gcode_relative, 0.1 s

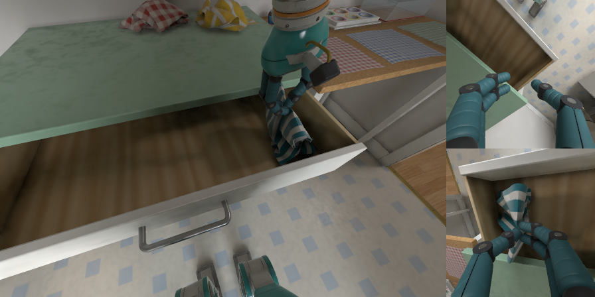R 367 -211 824, 0 -26 -97, 1 97 -26, 0, tips 0 -6 144, 12 6 144, -12 5 146. L 322 351 959, 14 -9 -99, -63 76 -16, 34, tips 0 26 146, 12 -25 146, -12 -25 146. Base. Head -17 57. Camera 175 -20 1030, 52 -16 -84, -29 -96 0

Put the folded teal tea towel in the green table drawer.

T1 G91 G1 X-0.7 Y6.1 Z-6.2 A-0.8 B-0.2 C-0.1 S0.0
T2 G91 G1 X0.0 Y0.0 Z0.0 A0.0 B0.0 C0.0 S34.5
